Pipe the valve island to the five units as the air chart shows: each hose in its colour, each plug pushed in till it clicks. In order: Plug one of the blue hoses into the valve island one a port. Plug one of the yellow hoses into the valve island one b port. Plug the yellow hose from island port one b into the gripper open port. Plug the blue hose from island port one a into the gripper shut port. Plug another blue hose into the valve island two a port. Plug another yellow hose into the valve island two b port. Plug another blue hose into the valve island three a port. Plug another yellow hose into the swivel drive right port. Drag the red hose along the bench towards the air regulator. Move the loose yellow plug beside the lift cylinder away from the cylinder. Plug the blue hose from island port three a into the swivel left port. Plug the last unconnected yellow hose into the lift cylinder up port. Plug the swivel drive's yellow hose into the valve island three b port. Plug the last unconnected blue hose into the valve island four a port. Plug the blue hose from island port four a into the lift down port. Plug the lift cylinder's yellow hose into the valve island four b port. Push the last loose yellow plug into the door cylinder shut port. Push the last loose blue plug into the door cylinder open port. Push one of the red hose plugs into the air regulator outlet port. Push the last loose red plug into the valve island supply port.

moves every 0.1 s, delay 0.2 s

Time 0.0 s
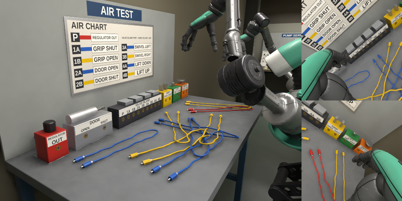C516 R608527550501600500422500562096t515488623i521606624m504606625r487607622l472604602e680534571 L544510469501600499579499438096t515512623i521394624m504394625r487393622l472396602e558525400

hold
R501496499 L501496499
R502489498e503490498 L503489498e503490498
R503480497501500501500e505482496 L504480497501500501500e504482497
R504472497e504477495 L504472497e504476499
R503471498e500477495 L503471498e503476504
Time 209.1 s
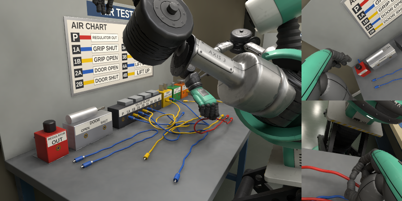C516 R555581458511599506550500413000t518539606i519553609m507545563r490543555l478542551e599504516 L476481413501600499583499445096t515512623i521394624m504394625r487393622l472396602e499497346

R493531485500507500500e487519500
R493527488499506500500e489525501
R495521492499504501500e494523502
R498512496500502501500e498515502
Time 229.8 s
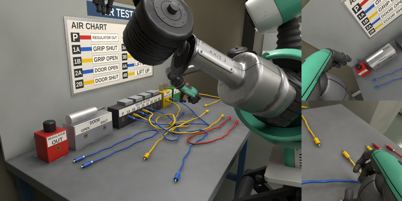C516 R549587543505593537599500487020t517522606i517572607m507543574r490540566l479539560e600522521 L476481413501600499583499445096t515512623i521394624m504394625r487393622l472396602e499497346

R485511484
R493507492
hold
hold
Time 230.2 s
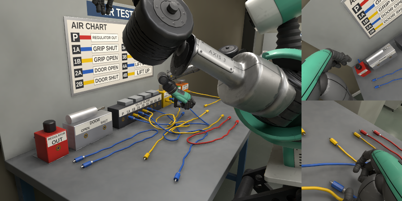C516 R541592535510593536597499476020t517522606i517572607m507543574r490540566l479539560e588521515 L475481413501600499583499445096t515512623i521394624m504394625r487393622l472396602e499496346

hold
R503502508500502501500t500503500i500498500
R506505516500504501500t500505500i500495500
R509508522500506500500
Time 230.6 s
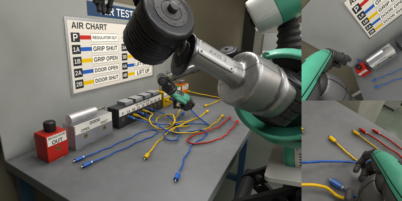C516 R541593534509593535597500476020t517522606i517572607m507543574r490540566l479539560e587522515 L476481413501600499583499445096t515512623i521394624m504394625r487393622l472396602e499496346

R510510524500507500500t500501499i500498499
R509513520500506500500t501509497i501492497m500500497r500500498l500501498
R506516514500504500500t501500500i500499500m499500500r499500500l500501500
R503515507t501505498i501493498m500500499r500500499l500500499
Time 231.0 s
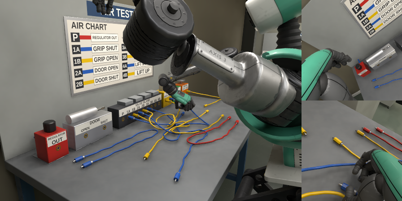C516 R544596542511593535595500469014t517527606i517567607m507543574r490540566l479539560e589524516 L476481413501600499583499445096t515512623i521394624m504394625r487393622l472396602e499496346

R500512502t500496502i499503502m500500502r500500501l500500501
R497507500500500501500
R495503500t499496502l500500501
R494500500
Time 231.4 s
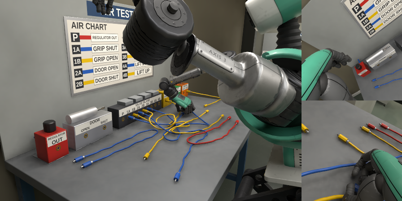C516 R546601546513593534594500465007t518531605i518562606m506543573r490540565l479539559e588528516 L476481413501600499583499445096t515512623i521394624m504394625r487393622l472396602e499496346

R494500499t500498500
R495500495t500498500
R495500489
R495500486
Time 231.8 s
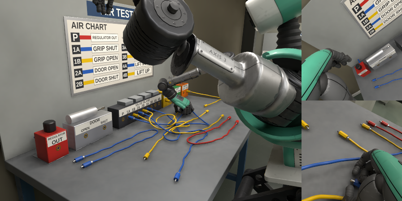C516 R543603546512593534594500465012t517527606i517566608m506543574r490540566l478539560e586529514 L476481413501600499583499445096t515512623i521394624m504394625r487393622l472396602e499496346

R495501486
R497501491
Rt498501500
R500501500
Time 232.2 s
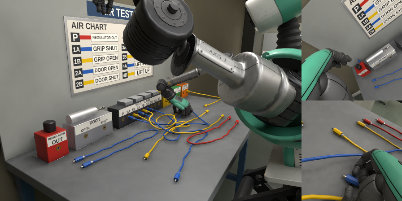C516 R541603541512593534594501465014t518526606i517566608m506543574r490540566l478539560e585529514 L476481413501600499583499445096t515512623i521394624m504394625r487393622l472396602e499496346

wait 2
Rt499501500
Rt499503500i500497500
Rt500505500i501495500
R500500500501500499500t500505500
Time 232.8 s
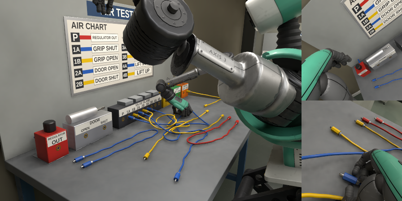C516 R541603540512593534594501465013t518527606i517566608m506543574r490540566l478539560e584529514 L476481413501600499583499445096t515512623i521394624m504394625r487393622l472396602e499496346

Ri501495500
R501501499501500499500t499503500i500495500
Ri500495500
Rt499503500i500495500
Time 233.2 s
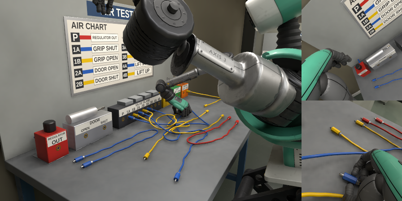C516 R541603540513593535594500465007t518530607i518561608m506543574r490540566l478539560e584529513 L476481413501600499583499445096t515512623i521394624m504394625r487393622l472396602e499496346

R500500500501500500500t499501499i500499499
Rt500510495i502491495m500500498r500500498l501500499
R500500500501500499500t501520489i504483488m500500497r500500497l501500497
Rt502525484i505478483m500500497
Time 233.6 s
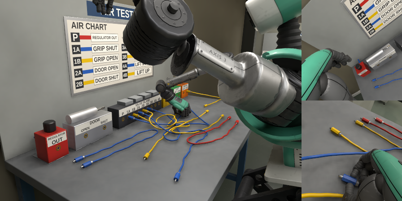C516 R541603540513592536594501465004t519531607i518557608m506543574r490540566l478539560e584529513 L476481413501600499583499445096t515512623i521394624m504394625r487393622l472396602e499496346

R500496499i505478484m500500497r500500497l501500497
R500491499t502524485m500500497r500500497
R500484500m500500497l500500498
R501480500i505477483m500500497r500500497l500500498
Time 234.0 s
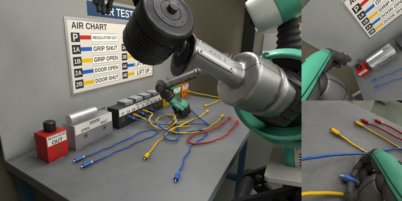C516 R541602540514592536594500465001t519534606i519556607m506543570r490540562l479539556e584529513 L476481413501600499583499445096t515512623i521394624m504394625r487393622l472396602e499496346

R501476500
R501475500t502524484m500500497r500501497l500501498
R500478500
R500484500m500500497r500501498l500501498
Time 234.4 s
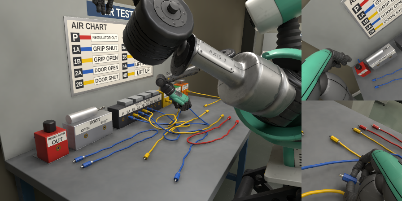C516 R541594540514592536594500465001t519534606i519557608m507543567r490540559l479539554e585525514 L476481413501600499583499445096t515512623i521394624m504394625r487393622l472396602e499496346

R500491500
hold
Rm500501499r499501499l500501499
hold
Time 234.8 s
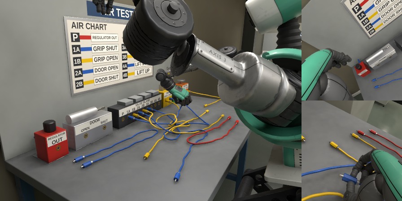C516 R541588540514592536594500465001t518535606i519557608m507543564r490541557l479541552e586522514 L476481413501600499583499445096t515512623i521394624m504394625r487393622l472396602e499496346

hold
Rm500501499r500502499 B500493500
B500480500
B501465500
B501453500
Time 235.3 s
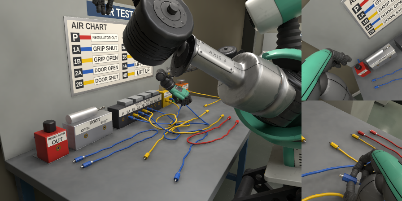C516 R541588541514592537594500465001t518535606i519557608m507545563r490543556l478542551e587522515 L476481413501600500583499445096t515512623i521394624m504394625r487393622l472396602e499496347

B501445500
B501442500
B501444500
B501449501
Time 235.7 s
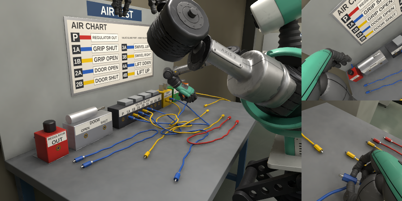C516 R553588559514592536594500465001t518535606i519557608m507545562r490543556l478542551e596522530 L488481432501600499583499445096t515512623i521394624m504394625r487393622l472396602e509497362

B501458500
B501470500
B500485500
hold
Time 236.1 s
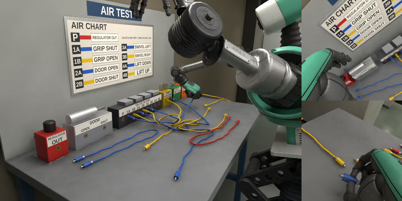C516 R563589575514592536594500465001t518535606i519557608m507545562r490543556l478542551e608522548 L499481449501600499583499445096t515512623i521394624m504394625r487393622l472396602e520496379

hold
hold
hold
hold
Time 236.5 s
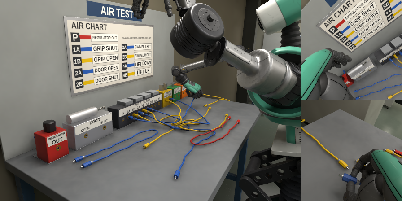C516 R564588576514592536594500465001t518535606i519557608m507545562r490543556l478542551e610522551 L499481449501600499583499445096t515512623i521394624m504394625r487393622l472396602e522496382

hold
hold
hold
hold
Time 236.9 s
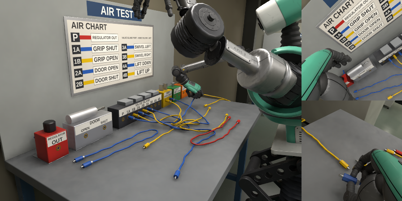C516 R564588577514592536594500465001t518535606i519557608m507545562r490543556l478542551e610522551 L499481450501600499583499445096t515512623i521394624m504394625r487393622l472396602e522496383

hold
R502499504500496500500
R503498508500492499500
R504498513500487498500
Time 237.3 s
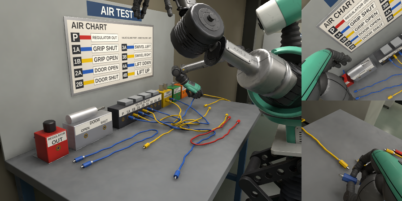C516 R564588576514592536594500465001t518535606i519557608m507545562r490543556l478542551e610522551 L499481450501600499583499445096t515512623i521394624m504394625r487393622l472396602e522496382

R504498516500483498500
R505498518501482498500
R505498519501482499500
R506499519501481498500
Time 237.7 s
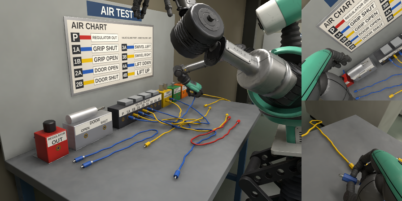C516 R565588582508592538599498485001t518535606i519557608m507545562r490543556l478542551e612520552 L499481449501600499583499445096t515512623i521394624m504394625r487393622l472396602e522496382

R506499519501481498500
R506499518501481498500
R505499518501482498500
R505499519501482498500
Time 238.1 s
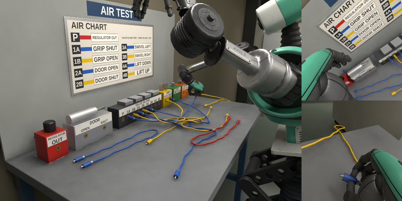C516 R567587589501592540600495508001t518535606i519557608m507545562r490543556l478542551e618518555 L499481449501600499583499445096t515512623i521394624m504394625r487393622l472396602e522496382

R505499519502482499500
R506499519502481499500
R506499519501481499500
R506499519501481499500
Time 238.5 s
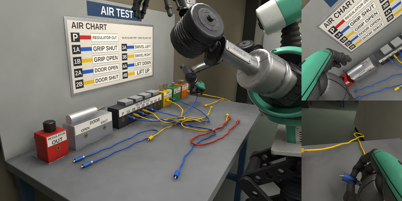C516 R569587597492591541593492536001t518535606i519557608m507545562r490543556l478542551e625516557 L499481449501600499583499445096t515512623i521394624m504394625r487393622l472396602e522496382

R505499519502482499500e525503506
R506499519502482499500e528510507
R506499519502481499500e531511506
R505500520502481499500e529513505
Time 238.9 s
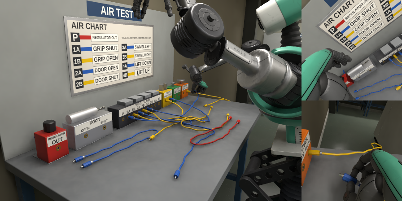C516 R571587605483591539580490559001t518535606i519556608m507545562r490543556l478542551e635515559 L499481449501600499583499445096t515512623i521394624m504394625r487393622l472396602e522497382

R502502521502482499500e525512503
R494510523502486500500
R484514524502490501500
R482516518501494500500
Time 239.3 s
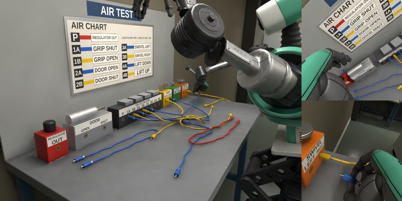C516 R572588612476590535564487576001t518535606i519556608m507545562r490543556l478542551e646520562 L499481449501600499583499445096t515512623i521394624m504394625r487393622l472396602e522497382

R485512512
R491506506
hold
hold
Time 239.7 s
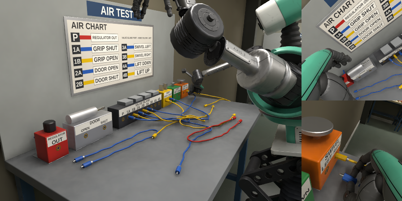C516 R565593620472590534556486582001t518535606i519557608m507545562r490543556l478542551e641523561 L499481450501600499583499445096t515512623i521394624m504394625r487393622l472396602e522496382

hold
R499501504499498498500
R496501506498497495500
R495502506498497494500
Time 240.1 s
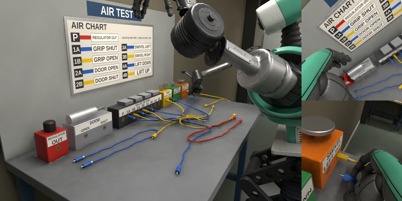C516 R565594620472590534556486582001t518535606i519557608m507545562r490543556l478542551e640523561 L499481449501600499583499445096t515512623i521394624m504394625r487393622l472396602e522496382

R496501505498497495500
R499501503499498497500
hold
hold
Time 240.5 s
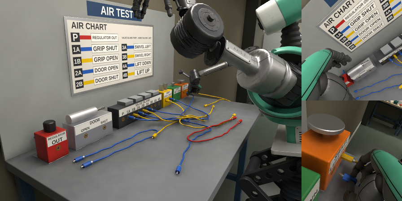C516 R563594622478592531552485584001t519535606i519556608m507545562r490543556l478542551e636523561 L499481449501600499583499445096t515512623i521394624m504394625r487393622l472396602e522496382

hold
R496500503
R493501505
R493501505
R495500504
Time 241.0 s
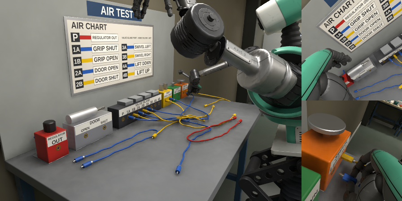C516 R563595622478593531552484584001t519535606i519557608m507545562r490543556l478542551e635523561 L499481449501600499583499445096t515512623i521394624m504394625r487393622l472396602e522496382

R497498503
R497498502
hold
hold
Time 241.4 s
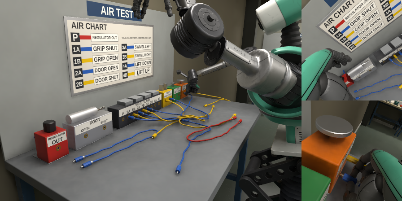C516 R561595624478593531552484584001t519535606i519557608m507545562r490543556l478542551e632524560 L499481449501600499583499445096t515512623i521394624m504394625r487393622l472396602e522496382

hold
hold
hold
hold
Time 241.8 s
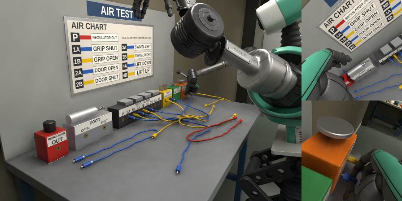C516 R560595624478593531552484584001t519535606i519557608m507545562r490543556l478542551e632524560 L499481449501600499583499445096t515512623i521394624m504394625r487393622l472396602e522496382

R498499502
R497499502
R495499503
R493499504
R492499505
R491499505
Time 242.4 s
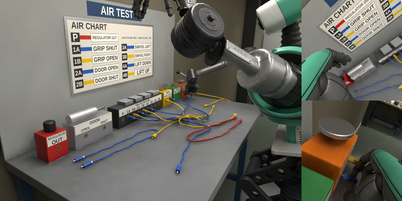C516 R559594625479593531552484584001t518535606i519557608m507545562r490543556l478542551e631524560 L499481449501600499583499445096t515512623i521394624m504394625r487393622l472396602e522496382

R492500504
hold
hold
Rt504523486
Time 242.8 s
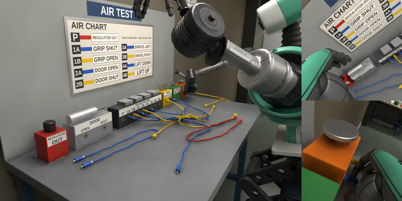C516 R558594626479593531552484584001t517535605i519557608m507545562r490543556l478542551e629525559 L500481449501600499583499445096t515512623i521394624m504394625r487393622l472396602e522496382

hold
R497500501
R501500500
R502500499
hold
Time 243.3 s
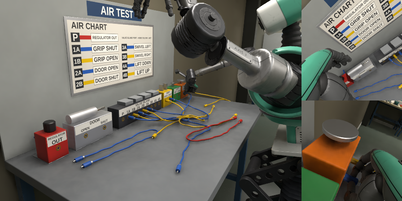C516 R558594626478593531552484584001t517535606i519557608m507545562r490543556l478542551e629525559 L500481449501600499583499445096t515512623i521394624m504394625r487393622l472396602e522496382

hold
hold
Rt501513494i502486492
R500500500500500501500t499500500i500499500
Rt500499500i499500500
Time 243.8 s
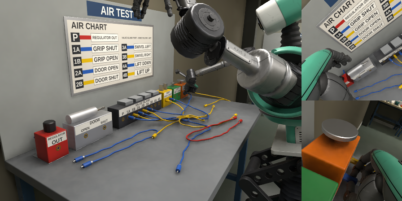C516 R558594625478593531552484584001t518535606i519557608m507545562r490543556l478542551e630525560 L499481449501600499583499445096t515512623i521394624m504394625r487393622l472396602e522496382

R501499500501499501500t499499499i499501499
R504493498500499500500t500498500i500501499
R508485495499500499500t500497500i500502499
R518477488t499492500i499510499m500499504r500498504l501498502
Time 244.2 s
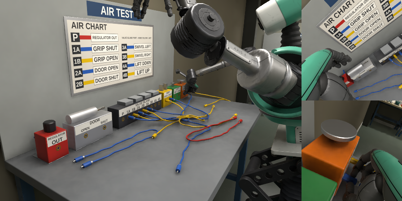C516 R558594625477592531551484584005t519532606i519559609m507545562r490543556l478542551e631524560 L499481449501600499583499445096t515512623i521394624m504394625r487393622l472396602e522496382

R527474481500501499500t498487499i498513500m500498507r500499503l501497503
R532477474499506500500t498492500i498510500m500499508r500498507l500498505
R531483470499511501500t499498500i499504500m500500507r500500504e525492501
R522492472498516501500m500500505r500500504
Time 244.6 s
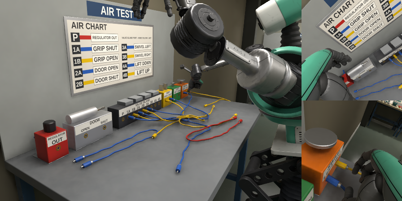C516 R565586621478593531552484584016t518524606i518567608m507544566r490542559l479540553e640520561 L499481450501600499583499445096t515512623i521394624m504394625r487393622l472396602e522496382

R512498476498519501500r500500502l501500502
R506502479498520501500r500500502
R506503479498521501500l501500502
R506503479498521501500r500499501l500500502
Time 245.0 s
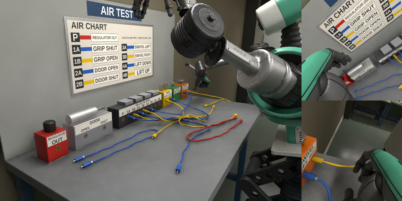C516 R575582610482593533568487572021t517522606i517571608m507543573r490541563l478539557e646518561 L499481449501600499583499445096t515512623i521394624m504394625r487393622l472396602e522497383

R506502479498520501500r500499501
R506502480498520502500r500499501
R506502480499520502500
R505503480499521502500
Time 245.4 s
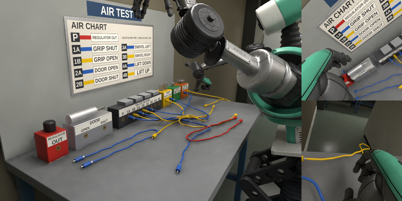C516 R578583600492593536588490547020t517522606i517571608m507543574r490540565l479539559e640519561 L499481449501600499583499445096t515512623i521394624m504394625r487393622l472396602e522497383

R505503480499521502500e488501498
R506502480499520502500e488494497
R507501480499520502500e490492497
R506502480500520502500e491493497
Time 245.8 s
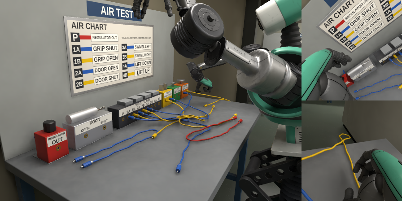C516 R580584593498593536597493523020t517522606i517571608m507543574r490540566l479539559e636520560 L499481450501600499583499445096t515512623i521394624m504394625r487393622l472396602e522497382

R506503481500520502500e493496498
R506502481500520502500
R507502481499520502500
R506502480500520502500
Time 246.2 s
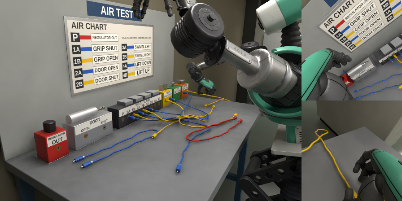C516 R583585584507593536600497491020t517522606i517571608m507543574r490540566l479539559e632517559 L499481449501600499583499445096t515512623i521394624m504394625r487393622l472396602e522496382

R507504479500520502500e498496499
R509509473500517501500
R511513468500513501500
R511516471
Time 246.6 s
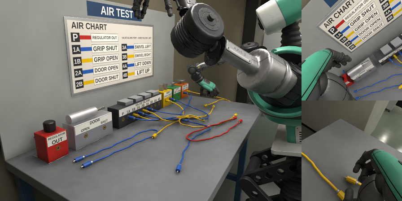C516 R586586575514593534593500463020t517522606i517571608m507543574r490540566l479539559e632518559 L499481450501600499583499445096t515512623i521394624m504394625r487393622l472396602e522496382

R508513479
R504507488
R501502495499501500500
R500500499
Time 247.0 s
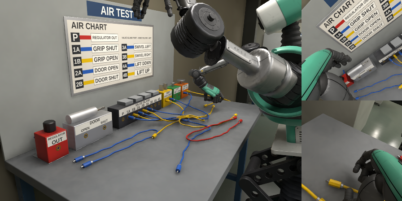C516 R590592565516593533590500456020t517522606i517571608m507543574r490540566l479539559e634519560 L499481450501600499583499445096t515512623i521394624m504394625r487393622l472396602e522496382

hold
R501500501t500497500i500503500
R504500506t499492502i499508501
R508501510501500500500t498487510i498513510
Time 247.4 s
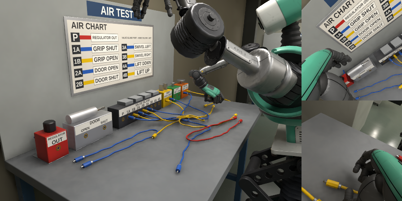C516 R590592564517593532589500455020t517522606i517572608m507543574r490540566l479539559e634519560 L499481450501600499583499445096t515512623i521394624m504394625r487393622l472396602e522496382

R510502513501501500500t499486515i499516517
R510502514t501488514
R509506512t501493508
R506510509t501497503
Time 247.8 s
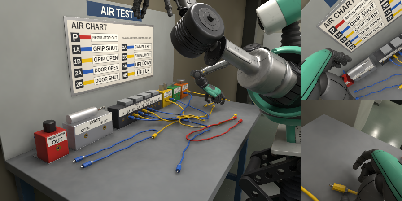C516 R593593568517593533589500454044t515507619i515589622m507543574r490540566l479539559e636519560 L499481450501600499583499445096t515512623i521394624m504394625r487393622l472396602e522496382

R504513505t499499501
R501512502
R495508502
R490503504
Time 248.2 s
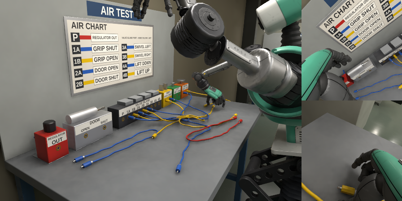C516 R596597572517593533589500454049t516503625i515591625m507543574r490540566l479539559e638521561 L499481450501600499583499445096t515512623i521394624m504394625r487393622l472396602e522496382

R486500505
R486499505
R491499503
hold
